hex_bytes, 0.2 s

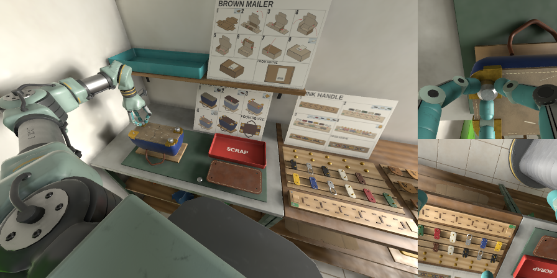R 455 294 8, 0 100 0, -86 0 50, 142, tips 0 -82 147, 71 41 147, -71 41 147. L -345 455 558, 0 100 0, 98 0 21, 19, tips 0 18 146, 15 -9 146, -14 -9 146. Base. Camera 1411, 0 72 69, 100 0 0

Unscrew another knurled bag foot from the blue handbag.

8008008008008008000008008008008008008008008008008008008007EF80A24DF8C8008008008008008007FC8137FC800800800
